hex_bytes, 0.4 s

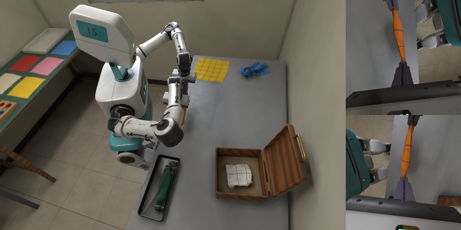R -105 896 706, -8 100 2, 96 8 -27, 2. L -58 895 878, -8 100 2, -96 -8 27, 2. Base. Camera 1052, -11 77 62, 99 15 0

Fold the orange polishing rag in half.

64773884184B802804FED9BA8C78457AB7FA7F0FF1800800800
